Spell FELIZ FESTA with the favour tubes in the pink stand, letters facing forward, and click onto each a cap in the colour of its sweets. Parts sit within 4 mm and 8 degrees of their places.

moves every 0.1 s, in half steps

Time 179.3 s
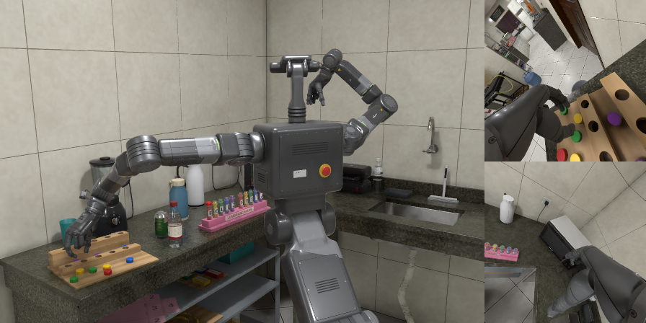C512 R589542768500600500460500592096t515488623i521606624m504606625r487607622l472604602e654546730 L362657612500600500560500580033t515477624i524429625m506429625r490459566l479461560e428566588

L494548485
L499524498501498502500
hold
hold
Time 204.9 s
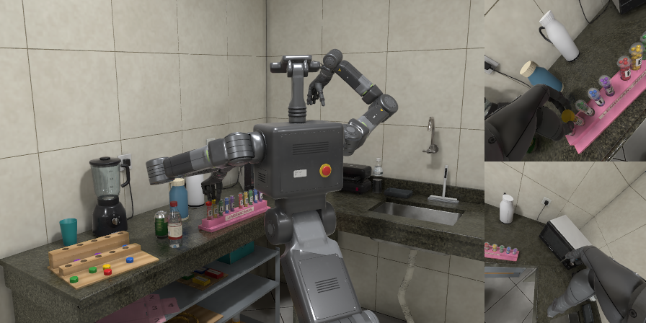C512 R589542769500600500460500592096t515488623i521606624m504606625r487607622l472604602e654546730 L472646730500600500558501419020t514472624i524437625m506437625r490457556l478458551e427595657

L499506498t500501500i500498500m500498500
Lt500501500i500497500m500497500
L499500498t500502500i500497500m500497500
L499486498t500505500i500494500m500495500r500500503l500501503
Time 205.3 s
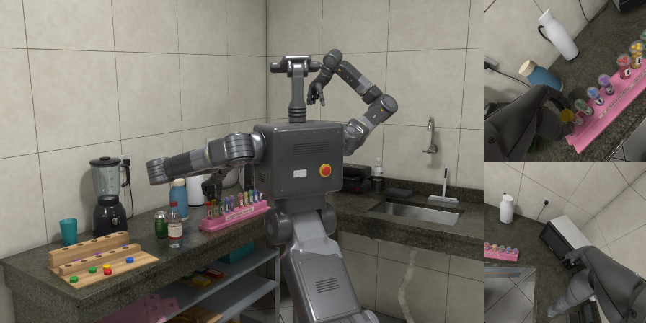C512 R589542769500600500460500592096t515488623i521606624m504606625r487607622l472604602e654546730 L472647730500600500558500419025t514474624i524434625m507434625r490457556l478458551e427596657

L499468498t501504500r500501504
L491444493m500497500r500502507l501502506e490468497
L478424478l500501503e482456481
L458418459499500498500r500500503l500500503e471450449
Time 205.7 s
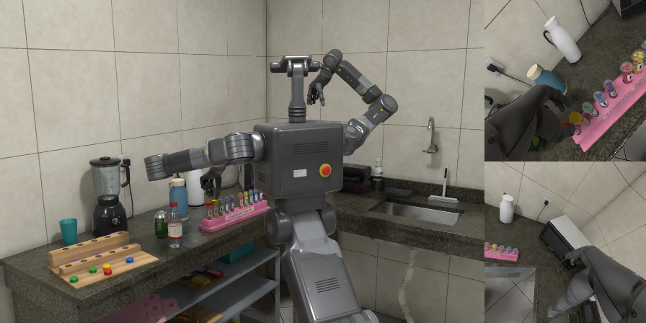C512 R589542769500600500460500592096t515488623i521606624m504606625r487607622l472604602e654546730 L470637729500600500558500419033t515478624i524429625m507429625r490459563l478460556e425590656

L436426433r500500502l500500502e464450409
L419440416r500500502e465450376
L410454405e475450353
L409466403r500500502l501500501
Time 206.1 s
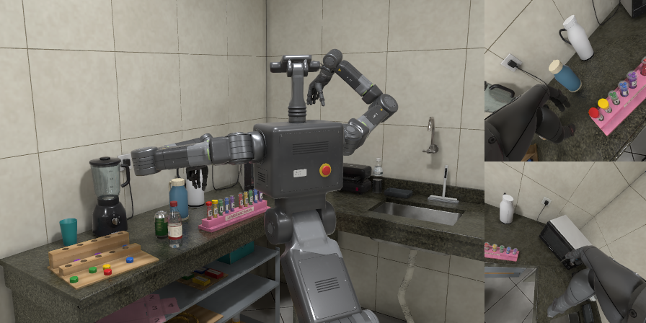C512 R589542769500600500460500592096t515488623i521606624m504606625r487607622l472604602e654546730 L455625714500600500558500419034t515478624i524429625m507429625r490459565l478460558e418580633

L411474402
L409480401
L408484399l500501501
L408486399
